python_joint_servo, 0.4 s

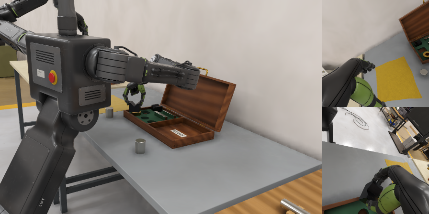R joints 78 13 -83 82 111 -74 -63, 404 68 111, 0 0 -100, -59 80 0, 43, tips 15 18 124, 23 76 125, 6 76 125, -11 42 56, -22 42 50. L joints 46 111 -5 118 111 -84 25, 311 398 404, 0 0 -100, -100 0 0, 96, tips 15 12 123, 21 -106 124, 4 -106 125, -13 -107 122, -28 -104 102. Torso joints 453. Base. Camera -559 -951 522, 72 63 -29, 67 -74 4
right.servo_j([1.365, 0.232, -1.454, 1.430, 1.929, -1.284, -1.099])
right.gripper.move(0.043)
right.move_thumb(0.015, 0.018, 0.124)
right.move_index(0.023, 0.076, 0.125)
right.move_middle(0.006, 0.076, 0.125)
right.move_ring(-0.011, 0.042, 0.056)
right.move_little(-0.022, 0.042, 0.050)
left.servo_j([0.805, 1.938, -0.083, 2.065, 1.931, -1.474, 0.431])
left.gripper.move(0.096)
left.move_thumb(0.015, 0.012, 0.123)
left.move_index(0.021, -0.106, 0.124)
left.move_middle(0.004, -0.106, 0.125)
left.move_ring(-0.013, -0.107, 0.122)
left.move_little(-0.028, -0.104, 0.102)
torso.move(0.453)
base.move(0.000, 0.000, 0.000)

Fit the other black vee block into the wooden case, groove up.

right.servo_j([1.384, 0.223, -1.465, 1.378, 1.848, -1.139, -0.857])
right.gripper.move(0.029)
right.move_thumb(0.018, 0.060, 0.108)
right.move_index(0.021, 0.053, 0.119)
right.move_middle(0.005, 0.053, 0.117)
right.move_ring(-0.011, 0.043, 0.055)
left.servo_j([0.819, 1.935, -0.098, 2.071, 1.927, -1.473, 0.433])
torso.move(0.455)
